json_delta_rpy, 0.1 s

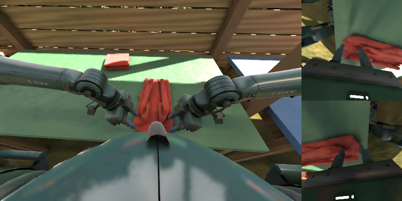R 287 -73 63, 1 41 -91, -100 1 -1, 46. L 293 81 63, -2 -40 -91, 100 -1 -1, 45. Base. Head 3 52. Camera 105 4 434, 62 3 -78, 5 -100 0

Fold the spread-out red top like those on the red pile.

{"right": {"position": {"x": -0.1, "y": 0.1, "z": -1.5}}, "left": {"position": {"x": -0.1, "y": 0.0, "z": -1.1}}}
